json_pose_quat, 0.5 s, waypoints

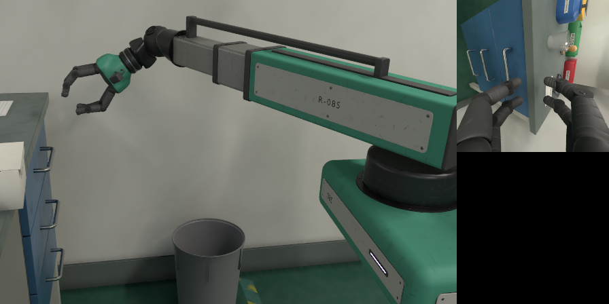R 609 -591 805, 83 4 -56, 56 2 83, 36, tips 18 -26 147, 18 26 146, -18 26 146, -18 -26 146. Camera 459 675 1180, -17 -91 -38, -99 16 4
{"arm": {"position": [0.609, -0.591, 0.805], "rotation": [0.323, 0.610, 0.638, 0.341], "gripper": 0.036, "thumb": [0.018, -0.026, 0.147], "index": [0.018, 0.026, 0.146], "middle": [-0.018, 0.026, 0.146], "ring": [-0.018, -0.026, 0.146]}}

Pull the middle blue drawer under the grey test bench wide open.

{"arm": {"position": [0.609, -0.591, 0.681], "rotation": [0.328, 0.607, 0.635, 0.346]}}
